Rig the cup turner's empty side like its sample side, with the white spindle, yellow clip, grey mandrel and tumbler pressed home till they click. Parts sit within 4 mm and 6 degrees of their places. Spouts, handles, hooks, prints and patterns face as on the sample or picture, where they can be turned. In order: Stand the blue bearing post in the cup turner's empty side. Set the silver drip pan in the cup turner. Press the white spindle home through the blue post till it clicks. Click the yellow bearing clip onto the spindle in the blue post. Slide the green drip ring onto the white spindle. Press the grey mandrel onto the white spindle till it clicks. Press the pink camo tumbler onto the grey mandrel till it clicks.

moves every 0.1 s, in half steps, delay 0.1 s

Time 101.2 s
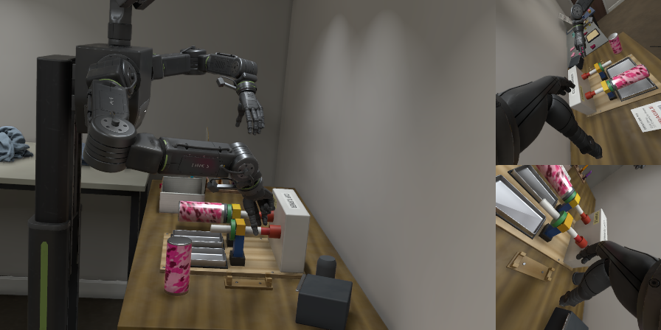C512 R520613598529595493518502598072t512497605i520581606m505581605r491533556l482533550e439560548 L504572710497600500461499592080t512521598i518401598m503400600r489400596l477404580e452529791

B504478533
B502488518
hold
hold
hold
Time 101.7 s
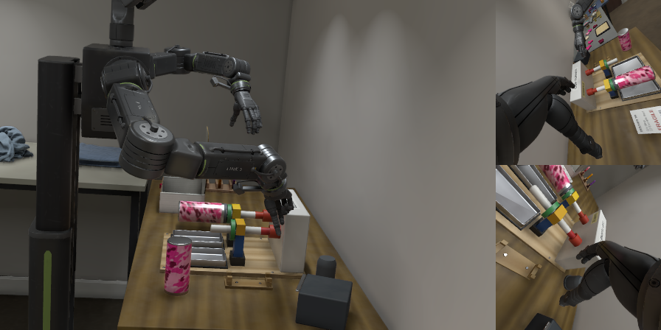C512 R530613602530595496507502600072t512497605i520581606m505581605r491533556l482533550e455559542 L502572711497600499451499587080t512521598i518401598m503400600r489400596l477404580e440529786

hold
hold
R510498497m500499500
R522496496500504502500t501506501i500498500m500497500r500500499l500500499
R546494496502508506500t500501500i500499500m501500500r500501500l500500499
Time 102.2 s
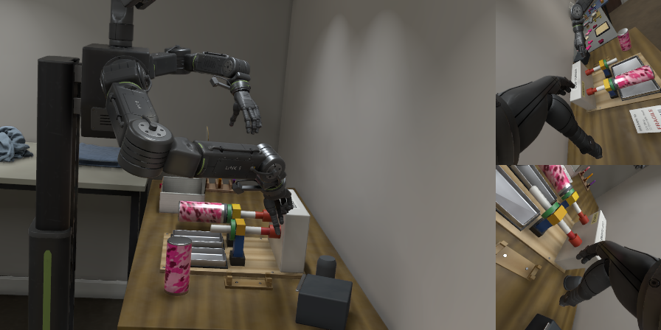C512 R530613602530595496507502600072t512497605i520581606m505581605r491533556l482533550e455560543 L502572711497600499451499587080t512521598i518401598m503400600r489400596l477404580e441529786

R570494494503514510500t500505500i500498500m500498500r500500499
R594494498505520514500t500498500i500501500m500501500r500500501l500500501
R607498507507526517500t500498500
R609508527508530521500
R602522546508532521500
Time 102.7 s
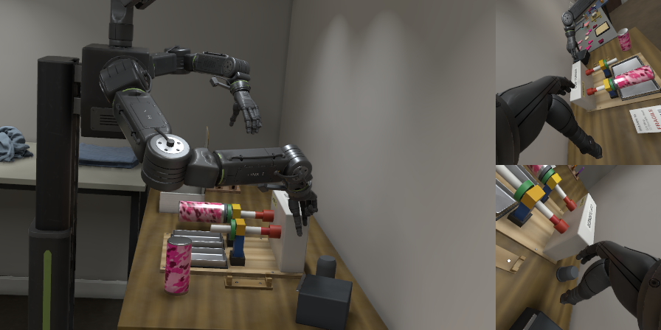C512 R546613601521598496519500598069t512499605i520580606m505580605r492534556l482533550e466569552 L502572712497600499451499587080t512521598i518401598m503400600r489400596l477404580e441529786

R581540564508532521500r500500499
R560556571506532520500
R537564563505526516500
R520566549503520512500
R508552529502514506500
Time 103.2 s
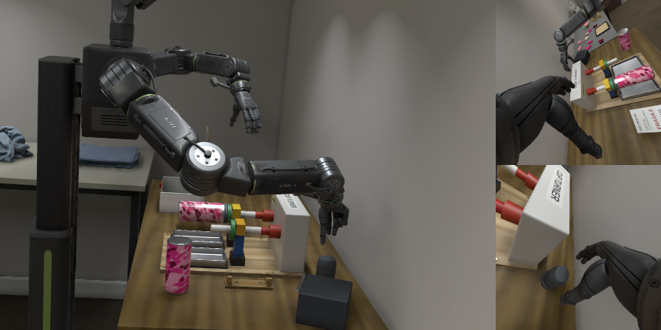C512 R563622614503600499541500591070t512498605i520581606m505580605r492534555l482533550e483575572 L502572712497600499451499587080t512521598i518401598m503400600r489400596l477404580e441529786

R501536514
R498516504500504500500
hold
hold
hold
